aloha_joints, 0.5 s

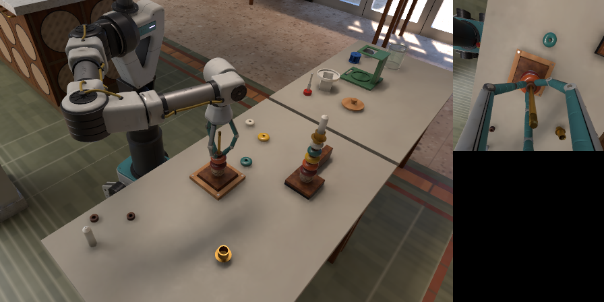R joints 100 45 -92 107 -88 90 -97, 490 -126 127, 0 0 -100, 94 -35 0, 19, tips 0 -11 199, 17 11 199, -14 8 199. Torso joints 260. Base. Camera 912 -789 864, -37 63 -68, 84 54 5
[1.743, 0.784, -1.605, 1.868, -1.539, 1.566, -1.699, 0.11, 0.000, -0.011, 0.199, 0.017, 0.011, 0.199, -0.014, 0.008, 0.199, 0.260, 0.000, 0.000, 0.000]

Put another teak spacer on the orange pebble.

[1.760, 0.712, -1.588, 1.787, -1.517, 1.590, -1.734, 0.14, 0.000, -0.013, 0.199, 0.019, 0.013, 0.200, -0.017, 0.009, 0.199, 0.260, 0.000, 0.000, 0.000]
